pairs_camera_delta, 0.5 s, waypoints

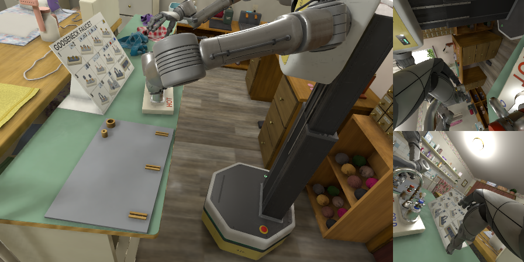R -184 -479 1195, -49 86 13, -43 -11 -89, 104, tips 9 -10 133, 25 112 135, 6 113 135, -11 113 131. L -63 -258 1050, -8 -23 97, -99 -7 -10, 10, tips 15 -31 135, 17 -68 136, 7 -47 80, -11 -44 71. Base. Camera 1479, 12 -75 -66

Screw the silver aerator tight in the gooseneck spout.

R: position x=+0 y=+0 z=+0 rotation rx=+0.1 ry=+0.0 rz=+0.0 thumb thumb_x=+0 thumb_y=+0 thumb_z=+0 index index_x=+0 index_y=+0 index_z=+0 middle middle_x=+0 middle_y=+0 middle_z=+0 ring ring_x=+0 ring_y=+0 ring_z=+0 | L: position x=+1 y=-1 z=+1 rotation rx=+5.1 ry=-28.9 rz=-24.7 grip=-10 thumb thumb_x=+1 thumb_y=-14 thumb_z=-4 index index_x=+1 index_y=+11 index_z=-4 middle middle_x=+0 middle_y=+0 middle_z=-6 ring ring_x=+0 ring_y=+0 ring_z=-6 | base forward=+1 left=+0 turn_left=+0.0
